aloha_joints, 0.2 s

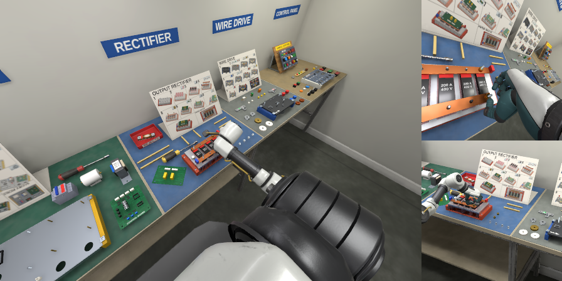R joints -4 34 107 5 -75 51, 421 -450 84, 3 -3 -100, 77 -64 4, 12, tips 17 28 107, 17 66 108, 7 44 73, -10 41 62, -22 40 58. Torso joints 447. Base. Head -40 48. Camera 51 -56 699, 51 -43 -74, -64 -77 0
[-0.068, 0.599, 1.876, 0.084, -1.308, 0.886, 0.13, 0.017, 0.028, 0.107, 0.017, 0.066, 0.108, 0.007, 0.044, 0.073, -0.010, 0.041, 0.062, -0.022, 0.040, 0.058, 0.447, 0.000, 0.000, 0.000, -0.696, 0.835]

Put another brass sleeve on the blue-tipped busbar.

[-0.085, 0.733, 1.856, 0.227, -1.235, 0.866, 0.13, 0.017, 0.027, 0.107, 0.017, 0.066, 0.108, 0.007, 0.044, 0.074, -0.010, 0.041, 0.064, -0.021, 0.039, 0.059, 0.447, 0.000, 0.000, 0.000, -0.697, 0.835]
